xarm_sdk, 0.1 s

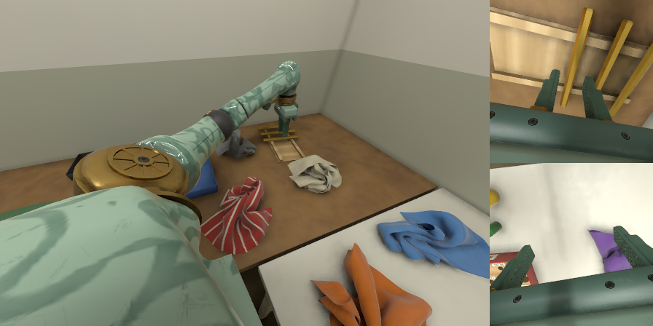R 302 -361 182, 0 1 -100, 0 100 1, 110. L 599 521 57, 8 -2 -100, 29 96 0, 32. Base. Head 62 42. Camera 183 74 412, 35 66 -67, 88 -47 0
right.set_servo_cartesian([302.2, -360.6, 181.7, 179.6, -0.1, 180.0])
right.set_gripper_position(850)
left.set_servo_cartesian([598.8, 521.0, 56.9, 179.8, 4.6, 163.0])
left.set_gripper_position(250)
base.move(0.0, 0.0, 0.0)
head.move(62.0, 42.1)

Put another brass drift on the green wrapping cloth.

right.set_servo_cartesian([302.1, -360.5, 181.7, 179.6, -0.1, 180.0])
left.set_servo_cartesian([600.8, 523.6, 43.0, 179.8, 4.6, 163.0])
base.move(0.1, 0.0, 0.0)
head.move(62.0, 42.0)
